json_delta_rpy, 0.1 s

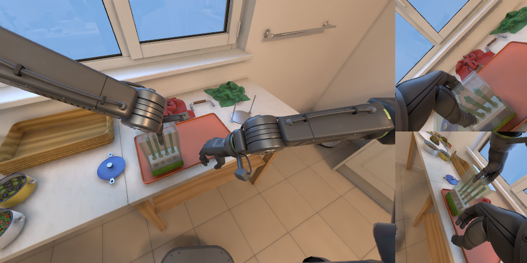R 363 -58 135, 0 0 -100, 54 84 0, 20, tips 13 23 105, 20 56 105, 6 56 106, -8 34 55, -18 32 50. L 449 106 190, 4 1 -100, -94 -34 -4, 51, tips 13 -2 105, 18 -65 105, 4 -65 105, -10 -65 102, -23 -72 92. Base. Head -3 47. Camera 131 -5 534, 68 -3 -73, -5 -100 0

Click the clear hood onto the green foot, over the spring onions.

{"left": {"position": {"x": 0.2, "y": 0.0, "z": 0.9}, "grip": 0.61, "thumb": {"thumb_x": 0.0, "thumb_y": 7.1, "thumb_z": -1.0}, "index": {"index_x": -0.2, "index_y": -4.1, "index_z": 0.1}, "middle": {"middle_x": 0.0, "middle_y": -3.0, "middle_z": 0.0}, "ring": {"ring_x": 0.0, "ring_y": -2.1, "ring_z": 0.1}, "little": {"little_x": 0.0, "little_y": -1.0, "little_z": 0.0}}}
